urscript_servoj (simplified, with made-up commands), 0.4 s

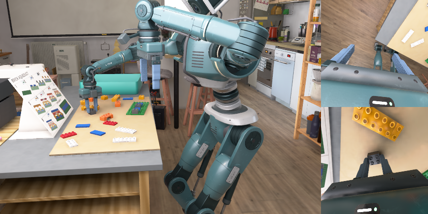R joints 76 56 -91 74 -93 75 -90, 516 -398 31, 0 1 -100, -95 -31 -1, 32. L joints 113 60 -90 110 -72 104 -128, 402 272 303, 1 -1 -100, 0 -100 1, 110. Torso joints 386. Base. Camera 671 1127 487, -32 -90 -29, -94 34 -2
right: servoj([1.3266, 0.9757, -1.5916, 1.2901, -1.6307, 1.3130, -1.5630])
right: rq_move(180)
left: servoj([1.9809, 1.0544, -1.5781, 1.9163, -1.2554, 1.8174, -2.2388])
left: rq_move(0)
set_torso([0.386])
set_base([0.000, 0.000, 0.0000])

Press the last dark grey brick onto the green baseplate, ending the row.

right: servoj([1.3354, 0.9953, -1.5890, 1.3177, -1.6308, 1.3242, -1.5729])
right: rq_move(252)
left: servoj([1.9812, 1.0550, -1.5779, 1.9173, -1.2552, 1.8174, -2.2384])
